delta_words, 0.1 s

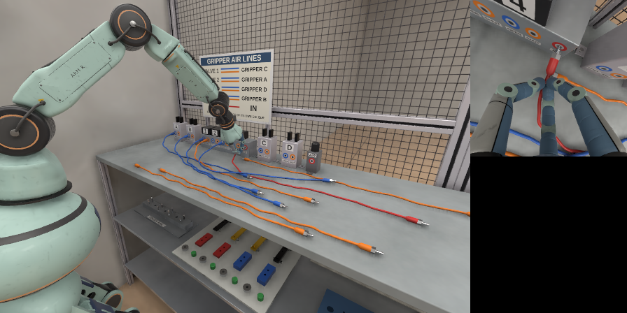R 10 314 936, 28 86 42, 75 8 -66, 1, tips 0 -14 147, 7 1 149, -4 2 148. Base. Camera 366, -1 34 94, 100 2 0

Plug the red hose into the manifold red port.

R right 1 up 1 away 2 tipaway 0 open 8t500513493i477490485m519489487
